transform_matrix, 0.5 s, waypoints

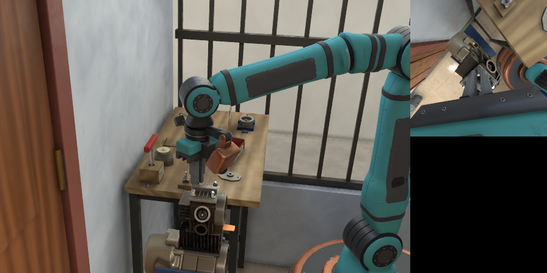R 603 125 120, 0 0 -100, -65 -76 0, 9. Base. Camera 590 1138 712, 0 -91 -42, -100 -1 3
matrix: 0.761 -0.649 0.002 0.603 -0.649 -0.761 0.000 0.125 0.002 -0.001 -1.000 0.120; gripper: 0.009
base: 0.000 0.000 0.000

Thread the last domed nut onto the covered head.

matrix: -0.373 -0.928 -0.003 0.603 -0.928 0.373 -0.002 0.126 0.003 0.002 -1.000 0.117; gripper: 0.000
